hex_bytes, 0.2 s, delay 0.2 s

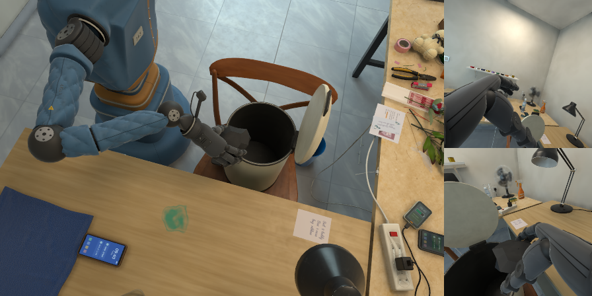R 46 869 412, 57 74 35, 49 3 -87, 86, tips 17 -7 124, 28 94 125, 6 98 124, -17 94 121. L 26 484 869, 12 43 -89, -91 40 7, 96, tips 17 13 122, 29 -106 124, 6 -107 125, -18 -107 121. Camera 1756, 1 91 41, 100 -2 0

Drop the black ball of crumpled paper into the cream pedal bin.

93874F97B78A7FA8494368008008008008008008008008008008008007FD7FE7FE800800800000800800800800800800800800800800800800
